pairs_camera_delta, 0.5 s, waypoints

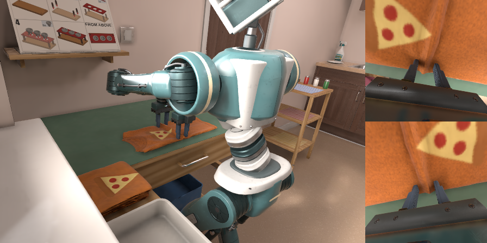R -106 13 1222, -7 92 39, -75 21 -63, 39. L -3 64 1121, -8 91 40, 75 -21 63, 38. Base. Camera 516, 7 -92 -39

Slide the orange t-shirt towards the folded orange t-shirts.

R: position x=+0 y=+4 z=+2 grip=-16 | L: position x=-1 y=+3 z=+0 rotation rx=-0.2 ry=-0.1 rz=+0.1 grip=-16 | base forward=+0 left=+0 turn_left=+0.0
